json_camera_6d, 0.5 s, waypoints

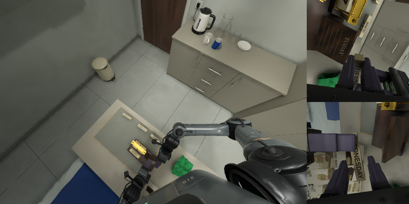R 24 398 714, -41 82 40, 21 -34 92, 38. L -26 400 718, 39 -28 88, 24 -89 -39, 17. Base. Camera 989, 0 -36 -93
{"right": {"position": [0.024, 0.398, 0.714], "rotation": [-0.890, -0.456, 0.033, 0.210, -0.343, 0.916], "gripper": 0.038}, "left": {"position": [-0.026, 0.400, 0.718], "rotation": [-0.890, -0.363, 0.278, 0.242, -0.890, -0.386], "gripper": 0.017}, "base": [0.000, 0.000, 0.000]}

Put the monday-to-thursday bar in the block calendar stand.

{"right": {"position": [0.021, 0.403, 0.717], "rotation": [-0.889, -0.456, 0.033, 0.211, -0.344, 0.915], "gripper": 0.010}, "left": {"position": [-0.025, 0.400, 0.718], "rotation": [-0.890, -0.362, 0.278, 0.242, -0.890, -0.386], "gripper": 0.011}, "base": [0.000, 0.000, 0.000]}
